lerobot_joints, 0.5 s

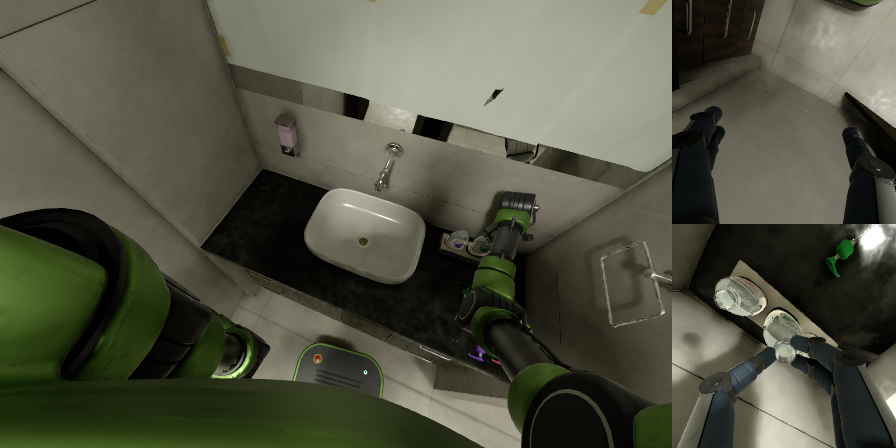R joints 16 28 68 -25 -66 -138, 657 -434 173, 0 0 -100, -58 81 0, 14, tips 0 -16 145, 12 15 147, -12 14 146. L joints 73 -3 103 -35 -106 -66, 134 593 122, 7 19 -98, -98 -19 -10, 126, tips 0 75 145, 12 -74 147, -12 -74 146. Torso joints 814. Base. Camera 100 17 955, 51 13 -85, 24 -97 0
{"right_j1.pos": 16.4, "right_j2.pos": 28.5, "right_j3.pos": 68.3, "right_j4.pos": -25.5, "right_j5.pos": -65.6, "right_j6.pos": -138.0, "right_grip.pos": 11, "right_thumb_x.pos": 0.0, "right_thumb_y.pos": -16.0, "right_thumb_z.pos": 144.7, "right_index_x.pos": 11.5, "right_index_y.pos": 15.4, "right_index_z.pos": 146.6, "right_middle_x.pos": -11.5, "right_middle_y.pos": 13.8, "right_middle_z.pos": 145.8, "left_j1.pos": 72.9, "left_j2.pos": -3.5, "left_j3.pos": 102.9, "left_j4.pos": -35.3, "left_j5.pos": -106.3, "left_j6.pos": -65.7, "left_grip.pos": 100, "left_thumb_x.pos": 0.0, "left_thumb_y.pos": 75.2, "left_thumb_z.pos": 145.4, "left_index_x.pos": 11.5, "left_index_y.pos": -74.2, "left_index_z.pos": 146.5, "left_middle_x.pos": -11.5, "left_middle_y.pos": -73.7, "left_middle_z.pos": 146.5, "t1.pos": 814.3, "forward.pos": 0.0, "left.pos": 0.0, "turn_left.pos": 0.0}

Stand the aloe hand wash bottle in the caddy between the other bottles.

{"right_j1.pos": 16.2, "right_j2.pos": 28.8, "right_j3.pos": 62.7, "right_j4.pos": -27.3, "right_j5.pos": -61.5, "right_j6.pos": -134.2, "right_grip.pos": 0, "right_thumb_x.pos": 0.0, "right_thumb_y.pos": -7.1, "right_thumb_z.pos": 141.6, "right_index_x.pos": 11.5, "right_index_y.pos": 6.6, "right_index_z.pos": 143.6, "right_middle_x.pos": -11.5, "right_middle_y.pos": 7.3, "right_middle_z.pos": 143.2, "left_j1.pos": 73.0, "left_j2.pos": -3.5, "left_j3.pos": 102.9, "left_j4.pos": -35.3, "left_j5.pos": -106.2, "left_j6.pos": -65.7, "left_grip.pos": 100, "left_thumb_x.pos": 0.0, "left_thumb_y.pos": 75.2, "left_thumb_z.pos": 145.4, "left_index_x.pos": 11.5, "left_index_y.pos": -74.5, "left_index_z.pos": 146.9, "left_middle_x.pos": -11.5, "left_middle_y.pos": -74.6, "left_middle_z.pos": 146.5, "t1.pos": 814.4, "forward.pos": 0.0, "left.pos": 0.1, "turn_left.pos": 0.0}
